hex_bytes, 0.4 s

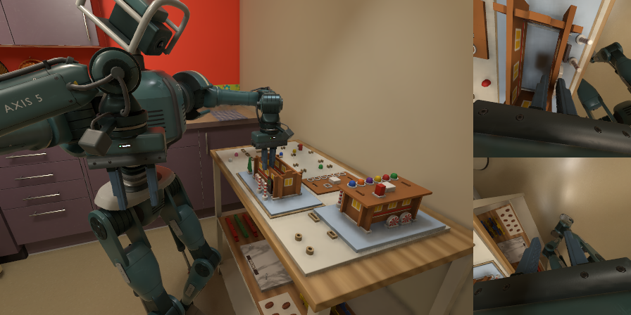R -171 224 354, 0 100 0, -97 0 -24, 40. L 106 337 745, 0 100 0, -95 0 -32, 15. Base. Camera 446, 0 38 92, 100 0 0

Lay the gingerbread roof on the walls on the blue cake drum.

800800800800800800A308575C76358078067FD960800800800
